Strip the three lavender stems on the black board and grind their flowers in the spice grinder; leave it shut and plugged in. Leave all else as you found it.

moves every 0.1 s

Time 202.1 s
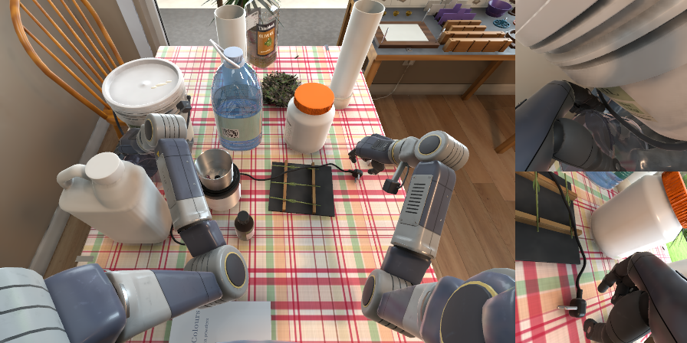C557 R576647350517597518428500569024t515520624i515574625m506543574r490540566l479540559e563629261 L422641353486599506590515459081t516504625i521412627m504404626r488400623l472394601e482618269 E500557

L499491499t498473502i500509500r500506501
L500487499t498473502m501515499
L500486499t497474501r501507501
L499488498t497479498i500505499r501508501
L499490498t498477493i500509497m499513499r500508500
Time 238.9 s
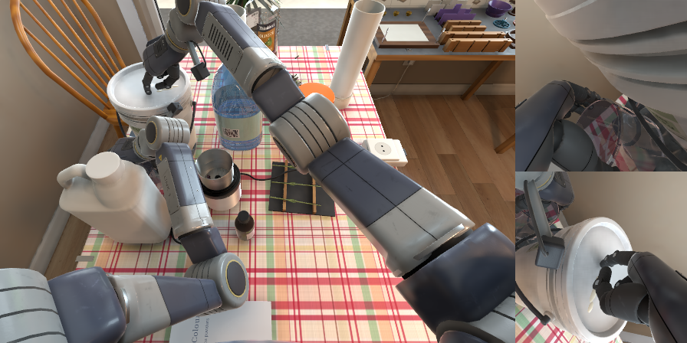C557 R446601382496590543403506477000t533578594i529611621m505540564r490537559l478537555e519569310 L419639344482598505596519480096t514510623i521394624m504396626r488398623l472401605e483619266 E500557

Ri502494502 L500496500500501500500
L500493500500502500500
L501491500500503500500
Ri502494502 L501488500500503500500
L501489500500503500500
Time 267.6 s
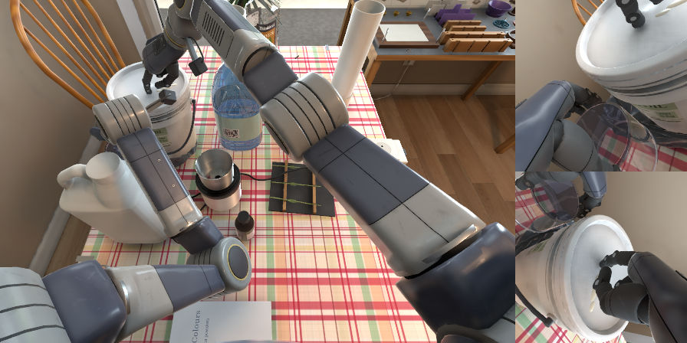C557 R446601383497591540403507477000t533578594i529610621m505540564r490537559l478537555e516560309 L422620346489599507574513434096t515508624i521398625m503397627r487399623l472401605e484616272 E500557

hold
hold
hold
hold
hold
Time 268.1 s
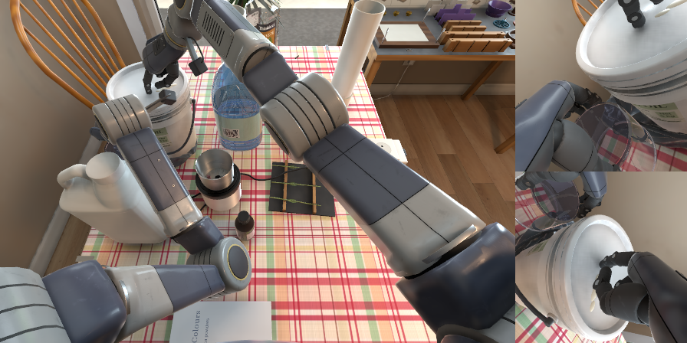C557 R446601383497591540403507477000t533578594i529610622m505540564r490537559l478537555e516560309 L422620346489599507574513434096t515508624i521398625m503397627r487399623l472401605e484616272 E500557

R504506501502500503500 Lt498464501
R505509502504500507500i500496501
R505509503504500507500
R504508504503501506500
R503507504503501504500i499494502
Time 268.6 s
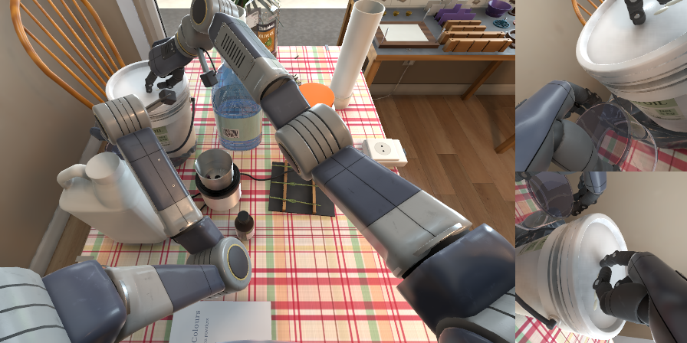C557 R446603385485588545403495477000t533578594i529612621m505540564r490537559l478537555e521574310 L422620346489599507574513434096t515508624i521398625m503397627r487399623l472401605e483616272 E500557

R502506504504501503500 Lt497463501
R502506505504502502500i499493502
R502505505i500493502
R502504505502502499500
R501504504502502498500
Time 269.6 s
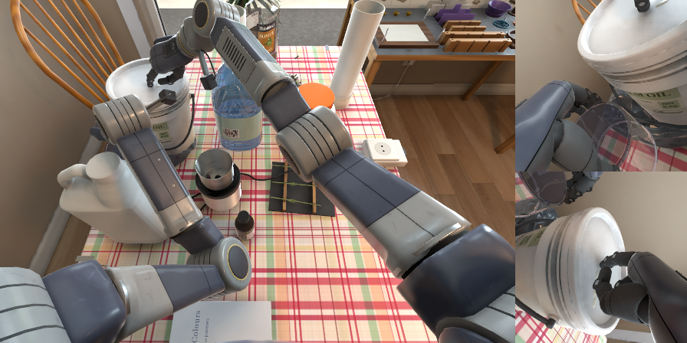C557 R445603389485585550402494480000t533578594i528610622m505540564r490537559l478537555e522575310 L422620346489599507574513434096t515508624i521398625m503396627r487398623l472401605e484616272 E500557

Ri501493502
hold
hold
hold
hold
Ri501494501
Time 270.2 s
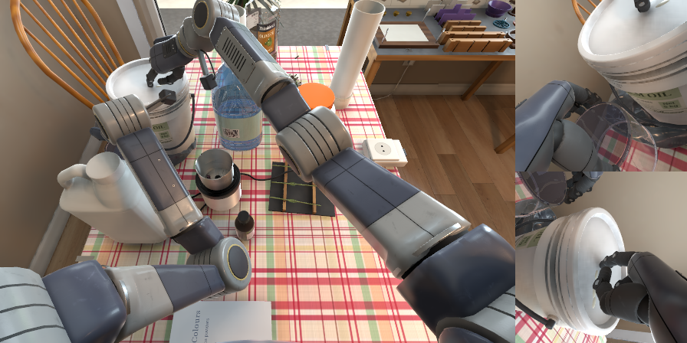C557 R445603388485585550402494480000t533578594i529609622m505540564r490537559l478537555e522575310 L422620346489599507574513434096t515508624i521398625m503396627r487398623l472401605e484616272 E500557

Ri501495501
hold
Ri501494502
hold
hold
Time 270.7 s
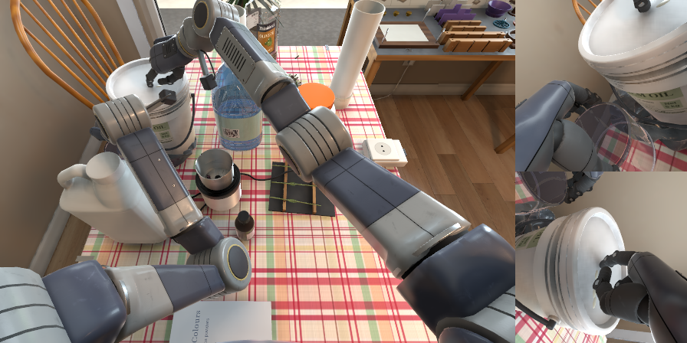C557 R445603388485585550402494480000t533578594i529609621m505540564r490537559l478537555e522575310 L422620346489599507574513434096t514508624i521398625m503396627r487398623l472401605e484616272 E500557

hold
hold
hold
hold
hold
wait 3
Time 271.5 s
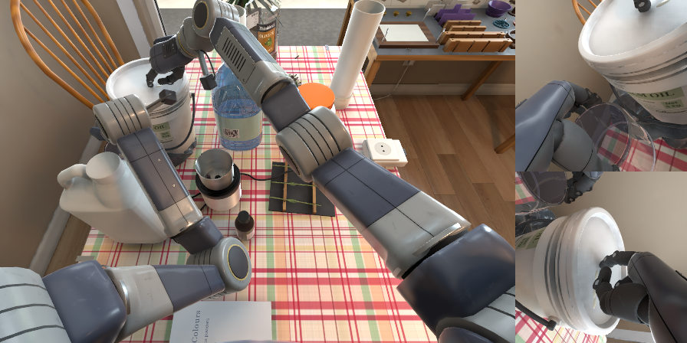C557 R445603389485585550402494480000t533578594i529609621m505540564r490537559l478537555e522575310 L422620346489599507574513434096t514508624i521398625m503396627r487398623l472401605e484616272 E500557

Ri501495503
hold
hold
Ri500493502
Ri500494501
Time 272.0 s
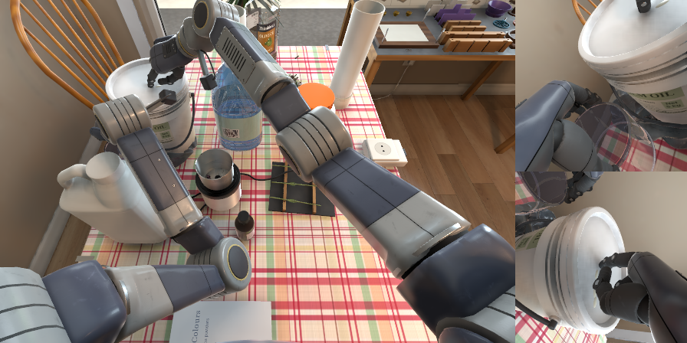C557 R445603388485585550402494480000t533578594i529609622m505540564r490537559l478537555e522575310 L422620346489599507574513434096t514508624i521398625m503396627r487398623l472401605e484616272 E500557

Ri500493502
Ri501496501
hold
hold
hold
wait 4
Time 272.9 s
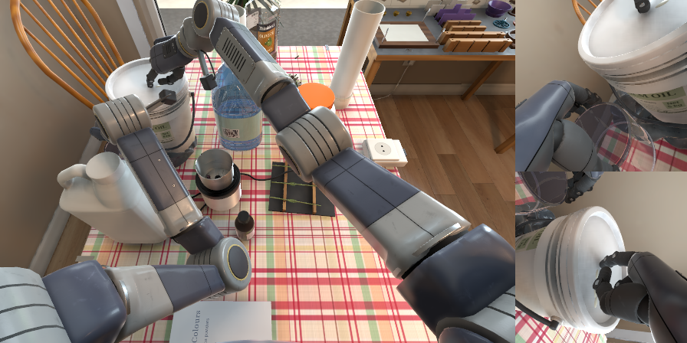C557 R445603388485585550402494480000t533578594i529610621m505540564r490537559l478537555e522575310 L422620346489599507574513434096t514508624i521398625m503396627r487398623l472401605e484616272 E500557

hold
hold
hold
hold
Ri500494501
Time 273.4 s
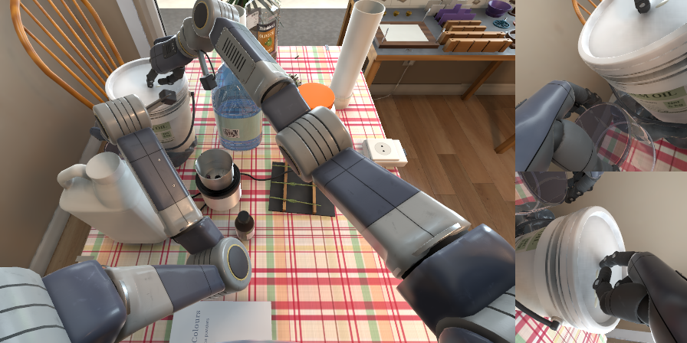C557 R445603389485585550402494480000t533578594i529610621m505540564r490537559l478537555e522575310 L422620346489599507574513434096t514508624i521398625m503396627r487398623l472401605e484616272 E500557

hold
hold
Lm502519500
hold
Ri501495502
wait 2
Ri500494502
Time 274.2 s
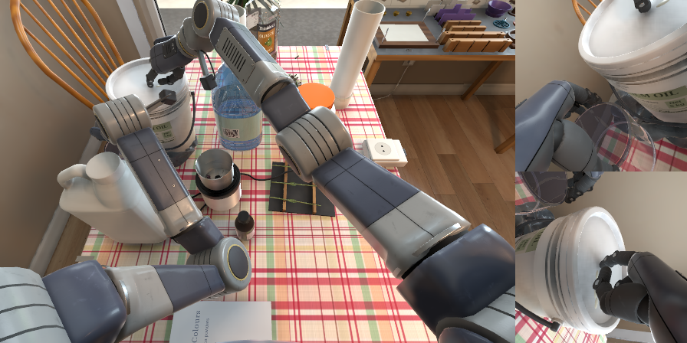C557 R445603389485585550402494480000t533578594i529609621m505540564r490537559l478537555e522575310 L422620346489599507574513434096t514508624i521398625m504396627r488398623l472401605e484616272 E500557

hold
hold
Ri501495502
hold
R503500499
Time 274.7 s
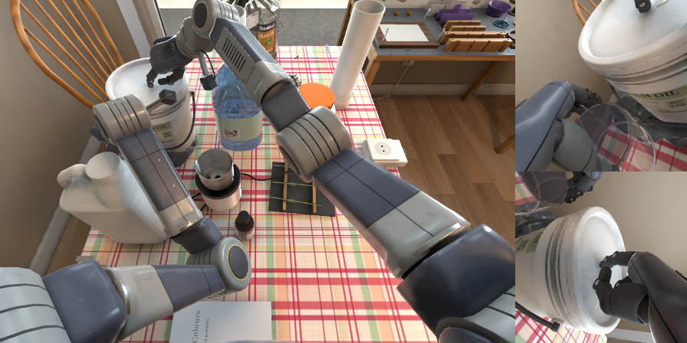C557 R446603388485585550402494480000t533578594i529609622m505540564r490537559l478537555e522575310 L422620346489599507574513434096t514508624i521398625m504396627r488398623l472401605e484616272 E500557

R504495497500501498500i501495502
R510488494499503499500
R517480491498505502500i500501500
R527476487496508504500i499504498
R535478484495511505500i499505498
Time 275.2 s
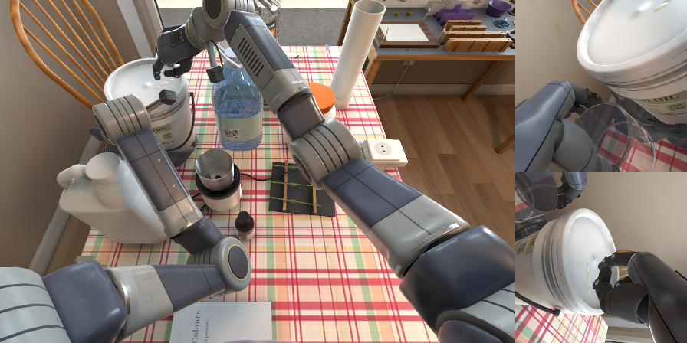C558 R455594384487587548401491491000t533578594i529607622m505540564r490537559l478537555e528582310 L422620346489599507574513434096t514508624i521398625m504396627r488398623l472401605e484616272 E500557

R541481483493514507500
R543483484492515508500
R544484484492515507500e525520496
R544484483492515507500
R544486483492515507500
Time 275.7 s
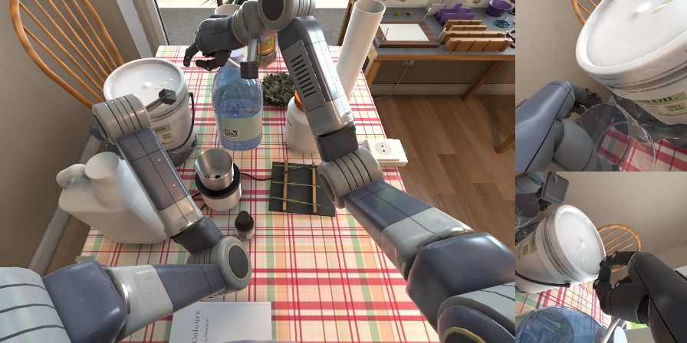C558 R478585375486591539405477521000t533578594i528610621m505540564r490537559l478537555e542595307 L422620346489599507574513434096t514508624i521398625m504396627r488398623l472401605e484616272 E500557

R543489483492515508500
R541496483492515508500 L502495499499500499500t499463501m500519500r501509502
R540505484492515507500 L505490501498500498500
R540513484492515507500 L510481502497501497500
R539519484492515507500 L515474503496502496500
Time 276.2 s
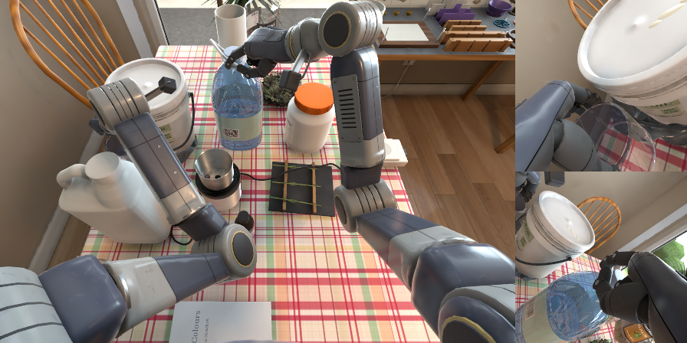C557 R499587367483594531418469548000t533578594i528610621m505540564r490537559l478537555e551607299 L424616347492600504574509433096t514508624i521398625m503396627r487398623l472401605e486612277 E500557

R538522484491515507500 L521467501497503495500e516472522
R537523483492515507500 L528461496498505495500
R537523483492515507500 L534461490502507496500
R537523483492515507500 L537466485506509497500
R537522483492515507500 L541475484506510498500
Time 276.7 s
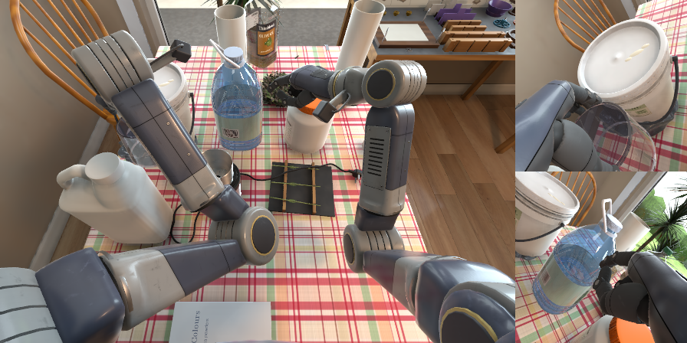C558 R521601357476595522443468576000t533578594i528610621m505540564r490537559l478537555e556620283 L443595343500600507565505424096t514508624i521398625m503396627r487398623l472401605e495601282 E500557

R537522483492515507500 L544484484505510498500
R537524484492515507500 L547495486504509499500e513508469
R536525485493515507500 L549504487503509500500e509513464
R535526486493515507500 L547507489502509501500e503514466
R534528487492515507500 L541508490501507500500
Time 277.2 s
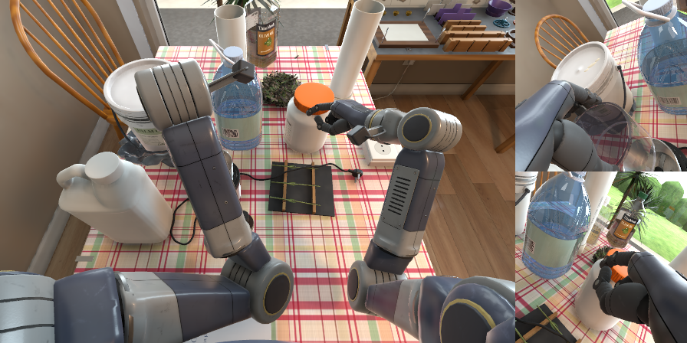C557 R542615349468593516472475593000t533578594i528610621m505540564r490537559l478537555e557628266 L469595337502599513551510415096t514508624i521398625m503396627r487398623l472401605e500606265 E500557

R532531488492515507500 L530507493500505500500
R531533489493515507500 L519504495500504500500
R529531490493514506500 L509501497
R525526491494512505500
R518519493496509503500 L499500499
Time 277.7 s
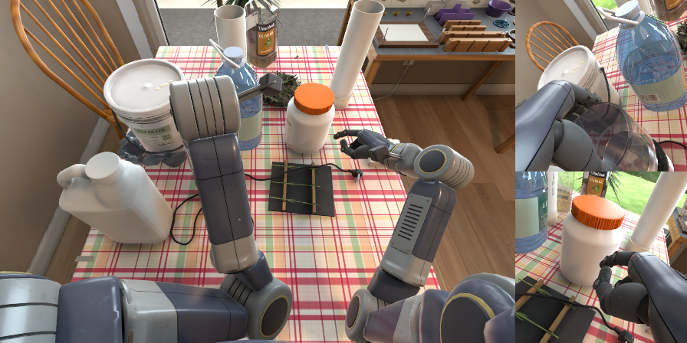C557 R557632344460591513500485599000t533578594i528610621m505540564r490537559l478537555e554631252 L477597335502599513547510413096t514508624i521398625m503396627r487398623l472401605e499609259 E500557

R511512495497506502500
R505506497499503501500
R501501498500501500500
R499499499
hold
hold
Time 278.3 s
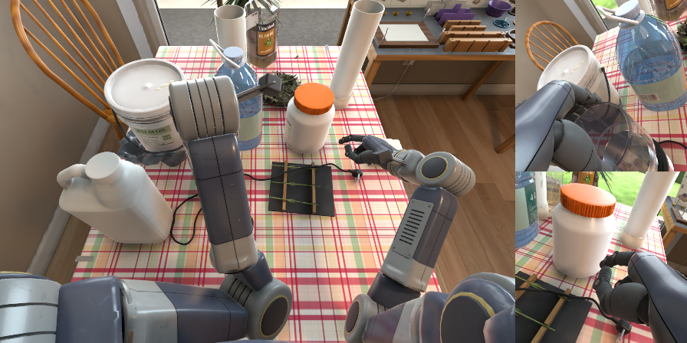C557 R560634343459590513504487599000t533578594i528610621m505540564r490537559l478537555e554631250 L477597335502599513547510413096t514508624i521398625m503396627r487398623l472401605e499609259 E500557

hold
hold
R497499500
hold
hold
hold
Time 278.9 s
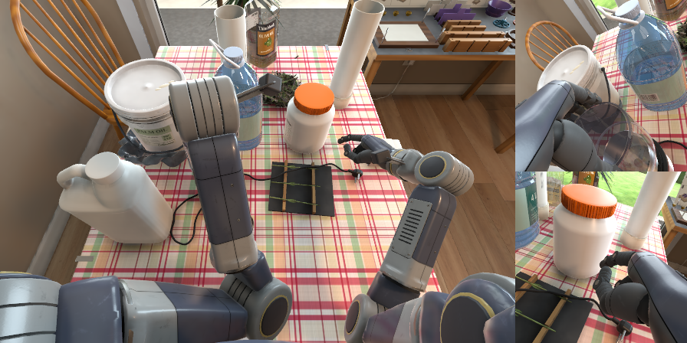C557 R559634343459590513504487599000t533578594i528610621m505540564r490537559l478537555e554631250 L477597335502599513547510413096t514508624i521398625m503396627r487398623l472401605e499609259 E500557

L499504498501500500500
L499509498502500500500
L499516497502500499500
L499522497502500499500
L498525498
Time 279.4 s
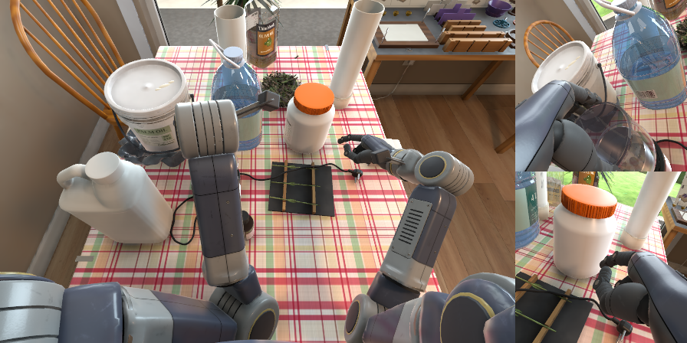C557 R559634343459590513504487599000t533578594i528610621m505540564r490537559l478537555e554631250 L477604335503599516547512413096t514508624i521398625m503396627r487398623l472401605e493615254 E500557

L498524499
L499517499
L500510499
L499505499
L499501499
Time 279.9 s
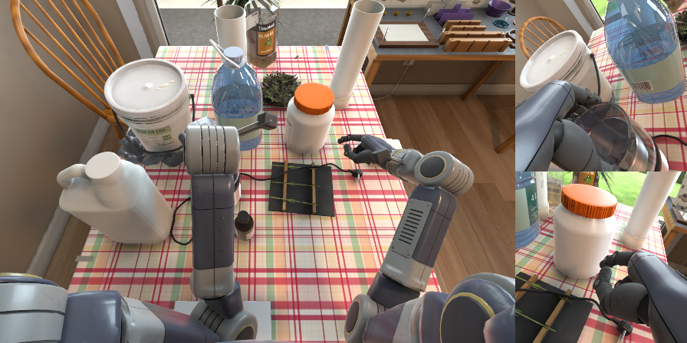C557 R559634343459590513504487599000t533578594i528610621m505540564r490537559l478537555e554631250 L477613335503599516547512413096t514508624i521398625m503396627r487398623l472401605e486621249 E500557

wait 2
L499500498
L499502498
L500504498
L500505499
L499505499
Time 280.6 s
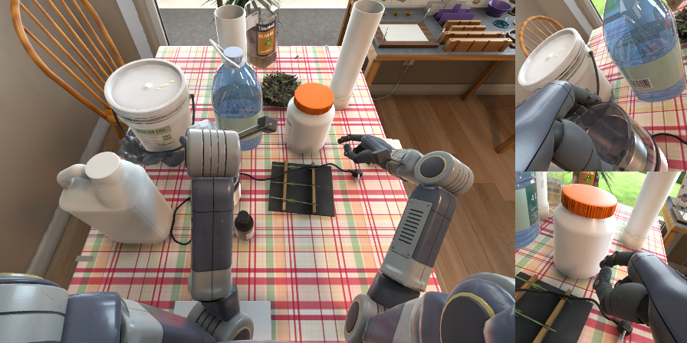C557 R559634343459590513504487599000t533578594i528610621m505540564r490537559l478537555e554631250 L477614335503599516547512413096t514508624i521398625m503396627r487398623l472401605e484622248 E500557

L499503499t499472503i499508502m501514501r502506501
L499501499t499491502i500503501m500505501r501502500
Lt500501500i500499500m500499500r500499500l500499500
Lt500501500i500498499m500498499r500498499l500498499
Lt500502500i500496499m500496498r500496498l500497499
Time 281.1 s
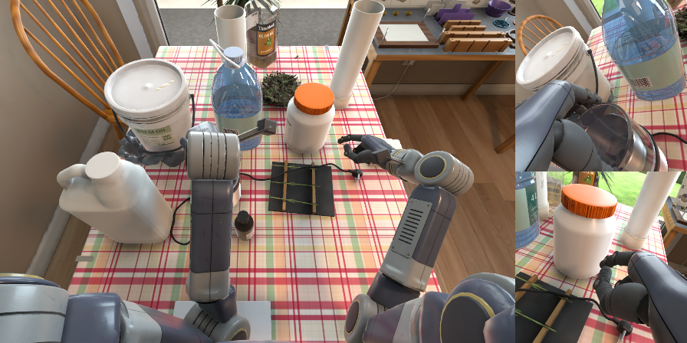C557 R559634343459590513504487599000t533578594i528610621m505540564r490537559l478537555e554631250 L476615335503599516547513413096t514511623i521398625m503395626r487397623l472401605e483623248 E500557

Lt500502499i500494497m500496497r500495498l500496498
Lt501511495i500487494m500491495r500490495l500491494
Lt501509496i500488494m501495497r500493496
Lt501504498i500491496r500496498
Ll499494496
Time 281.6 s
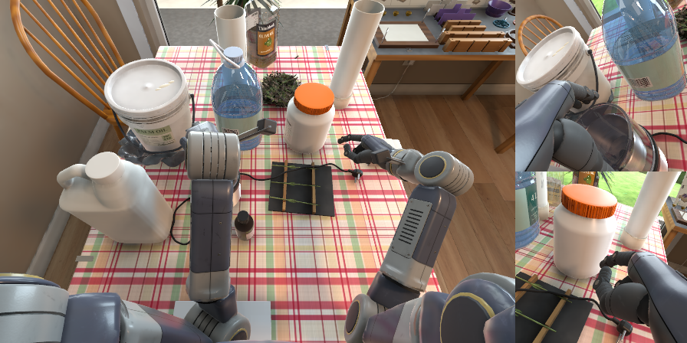C557 R559634343459590513504487599000t533578594i528610621m505540564r490537559l478537555e554631250 L476615335503599516547513413096t514521619i521389622m504387622r487387618l473394601e483623248 E500557

hold
Ll499496497
Lt500500499r501499499l500499499
hold
hold
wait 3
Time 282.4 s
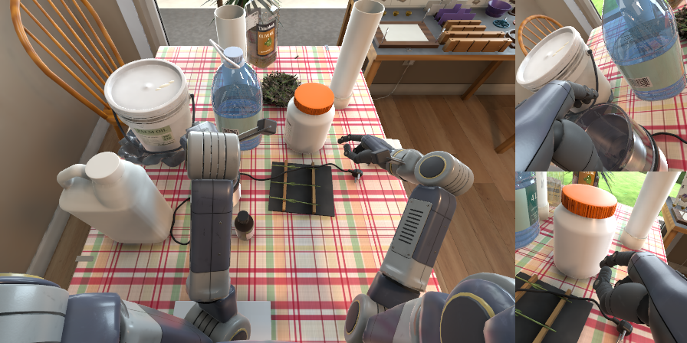C557 R559634343459590513504487599000t533578594i528610621m505540564r490537559l478537555e554631250 L476615335503599516547512413096t515519619i521387621m504387622r488386617l472389597e483623248 E500557

L500495499e507497500
L500489499501500500500
L500482499502500501500
L499476499503500502500
L499475498504500502500
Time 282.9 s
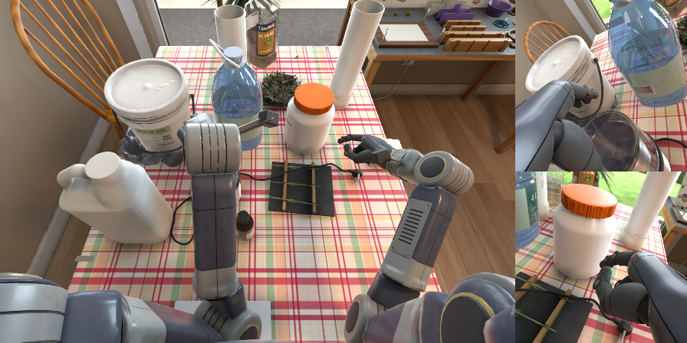C557 R559634343459590513504487599000t533578594i528610621m505540564r490537559l478537555e554631250 L476608335502598519547516413096t515519619i521387621m504387622r488386617l472389597e488619250 E500557

L500477498505499502500
L500484498505499502500
L500491498504500502500
L499496499
hold
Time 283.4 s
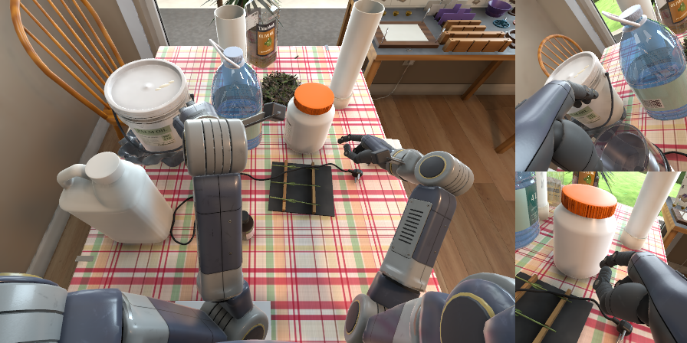C557 R559634343459590513504487599000t533578594i528610621m505540564r490537559l478537555e554631250 L476600335498597526547523415096t515519619i521387621m504387622r488386617l472389597e490618251 E500557

hold
hold
E493499
E475497
E447495
